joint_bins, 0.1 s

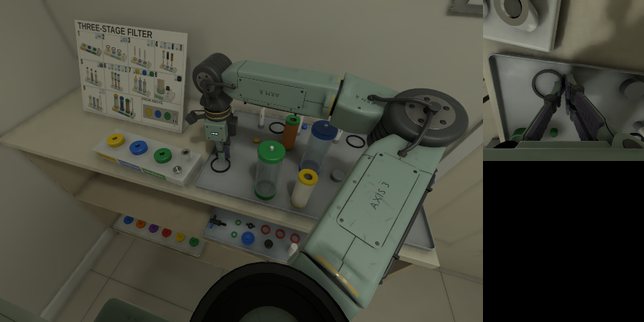R joints 31 106 -85 114 -74 88 -14, 612 208 872, 0 0 -100, 99 14 0, 5. Torso joints 600. Base. Head 18 49. Camera 230 24 1326, 62 20 -75, 31 -95 0

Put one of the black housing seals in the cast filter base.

128 131 132 126 132 131 128 0 128 128 128 128 128 128
